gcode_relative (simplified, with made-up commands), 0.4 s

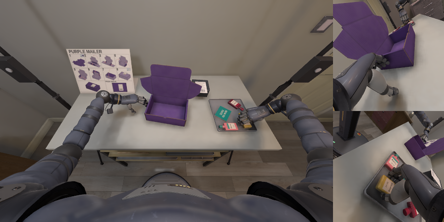R 462 -492 315, 8 1 -100, -13 99 0, 43, tips 16 17 124, 21 76 126, 3 76 126, -13 76 122, -27 73 109. L 561 172 332, 4 -38 -92, -31 88 -37, 77, tips 15 -1 124, 21 -93 126, 4 -93 125, -12 -94 121, -28 -95 107. Base. Head 0 54. Camera 123 0 919, 58 0 -81, 0 -100 0

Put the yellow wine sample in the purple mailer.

T1 G91 G1 X0.6 Y15.4 Z48.9 A0.0 B0.0 C0.0 S29.0
T2 G91 G1 X0.0 Y0.0 Z0.0 A0.0 B0.0 C0.0 S77.5
